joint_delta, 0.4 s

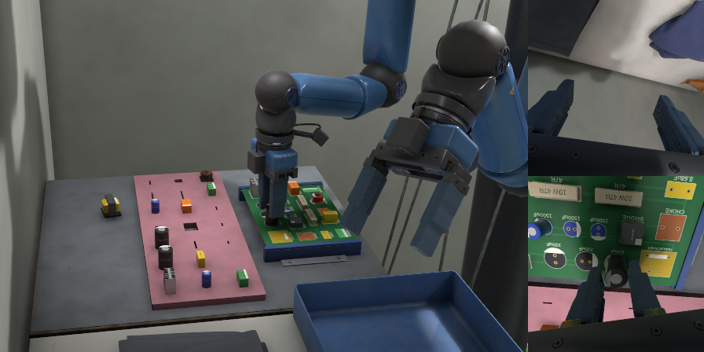R joints -12 -6 112 0 -106 18, 387 -149 62, 0 0 -100, 10 99 0, 31. L joints 17 20 118 0 -94 -17, 607 379 315, 65 20 -73, -7 98 20, 94. Torso joints 735. Base. Camera 1129 908 700, -52 -75 -41, -83 55 3

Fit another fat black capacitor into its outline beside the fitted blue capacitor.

R508518518504460493511 L500500499500500500500
